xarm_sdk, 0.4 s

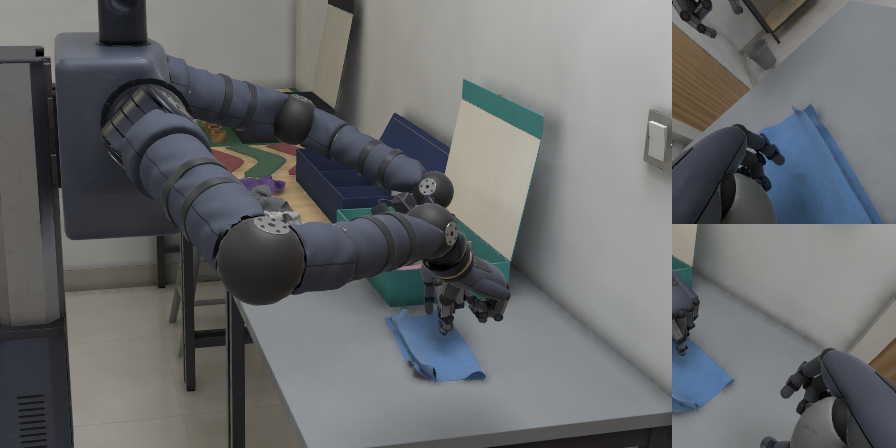R 512 -270 962, 1 31 -95, 98 19 7, 27, tips 15 18 124, 15 76 125, 7 44 74, -10 40 66, -21 39 60. L 564 -15 854, 0 2 -100, 4 100 2, 46, tips 15 -5 124, 15 -88 125, 6 -44 74, -10 -40 66, -21 -40 59. Base. Camera -38 -1567 1556, 25 92 -31, 97 -25 2
right.set_servo_cartesian([512.1, -269.6, 962.2, 175.8, -17.8, 102.2])
right.set_gripper_position(241)
right.move_thumb(14.9, 17.7, 124.1)
right.move_index(14.8, 75.9, 125.1)
right.move_middle(6.7, 43.8, 74.3)
right.move_ring(-10.2, 40.2, 66.2)
right.move_little(-21.1, 39.3, 59.8)
left.set_servo_cartesian([563.8, -15.1, 854.5, 178.8, 0.1, 177.7])
left.set_gripper_position(403)
left.move_thumb(14.8, -5.4, 124.2)
left.move_index(15.3, -88.4, 125.3)
left.move_middle(5.8, -43.6, 74.1)
left.move_ring(-9.9, -40.4, 65.6)
left.move_little(-21.2, -39.6, 59.2)
base.move(0.0, 0.0, 0.0)

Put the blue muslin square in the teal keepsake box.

right.set_servo_cartesian([512.1, -269.5, 962.3, 175.8, -17.8, 102.2])
right.set_gripper_position(238)
right.move_thumb(15.0, 17.6, 124.2)
right.move_middle(6.5, 43.4, 74.1)
right.move_ring(-10.3, 40.2, 66.1)
right.move_little(-20.8, 39.3, 60.0)
left.set_servo_cartesian([563.4, -19.1, 824.4, 179.1, 0.0, 174.8])
left.set_gripper_position(406)
left.move_thumb(14.9, -5.0, 124.2)
left.move_index(15.3, -88.6, 125.3)
left.move_middle(5.8, -43.7, 74.1)
left.move_ring(-10.0, -40.9, 65.1)
left.move_little(-21.8, -39.6, 59.3)
